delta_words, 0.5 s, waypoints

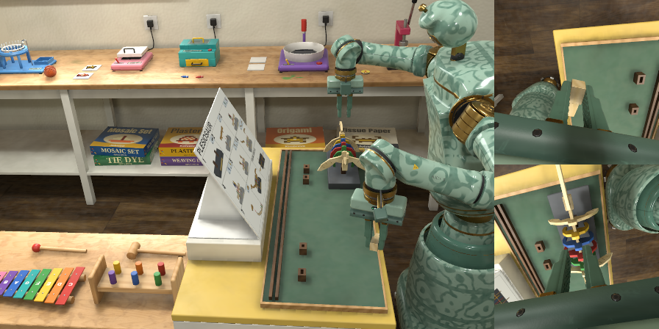R 280 726 1598, 0 100 -5, 99 -1 -10, 18. L 248 753 953, 0 100 0, -91 0 40, 18. Base. Camera 927, -3 49 87, 100 5 0

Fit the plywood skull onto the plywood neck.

R right 0 tipaway 0 L right 1 up 51 away 20 cw 21 close 18 B500500500
